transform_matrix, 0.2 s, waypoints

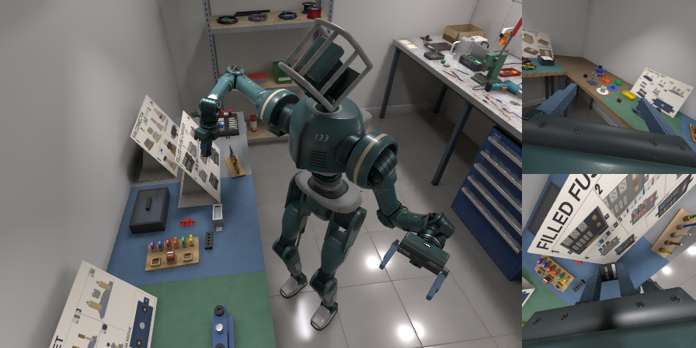R 303 -392 257, 17 -12 -98, -93 -36 -12, 27. L 272 482 311, 99 11 -7, 11 -99 5, 110. Base. Camera 799 581 1029, -48 -59 -65, -76 65 -4
right matrix: 0.334 -0.927 0.172 0.303 -0.927 -0.356 -0.119 -0.392 0.172 -0.120 -0.978 0.257; gripper: 0.027
left matrix: 0.063 0.112 0.992 0.272 0.057 -0.992 0.109 0.482 0.996 0.050 -0.069 0.311; gripper: 0.110
base: 0.000 0.000 0.000

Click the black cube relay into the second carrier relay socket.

right matrix: 0.222 -0.971 0.084 0.252 -0.959 -0.233 -0.159 -0.438 0.174 -0.045 -0.984 0.249; gripper: 0.019
left matrix: 0.064 0.112 0.992 0.272 0.057 -0.992 0.109 0.482 0.996 0.050 -0.070 0.311
